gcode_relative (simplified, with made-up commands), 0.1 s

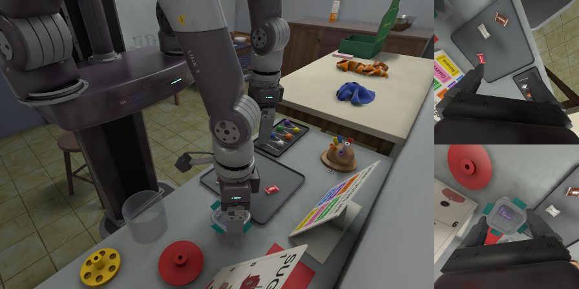R 452 -92 73, 1 0 -100, -65 76 -1, 82. L 382 131 147, 0 -1 -100, -69 72 -1, 94. Base. Camera 608 -345 468, -49 64 -59, 80 60 0

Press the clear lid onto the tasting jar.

T1 G91 G1 X-0.6 Y0.2 Z-3.3 A0.0 B0.0 C0.0 S71.0
T2 G91 G1 X-0.4 Y0.0 Z0.2
